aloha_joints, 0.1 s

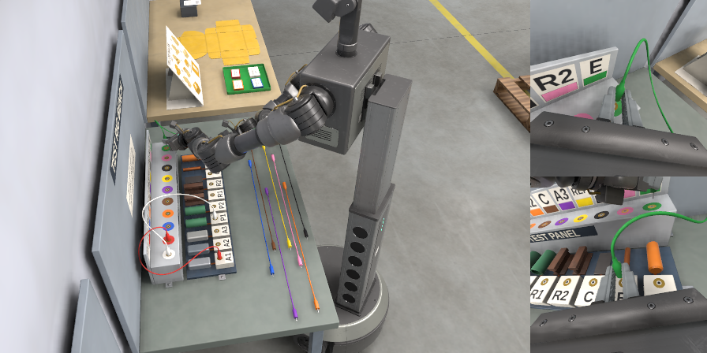R joints 43 12 -91 67 9 -11 -125, 595 66 90, 59 69 -43, 76 -65 0, 12. L joints 53 15 -88 56 12 -33 -102, 772 127 150, 89 -12 -44, -13 -99 1, 12. Torso joints 912. Base. Camera -423 1396 1494, 36 -64 -68, -88 -48 -2
[0.929, 0.265, -1.541, 0.975, 0.206, -0.571, -1.787, 0.11, 0.758, 0.214, -1.591, 1.167, 0.150, -0.185, -2.183, 0.11, 0.912, 0.000, 0.000, 0.000]

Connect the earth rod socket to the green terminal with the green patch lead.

[0.924, 0.262, -1.545, 0.964, 0.211, -0.563, -1.787, 0.00, 0.754, 0.210, -1.592, 1.155, 0.153, -0.178, -2.184, 0.00, 0.912, 0.000, 0.000, 0.000]
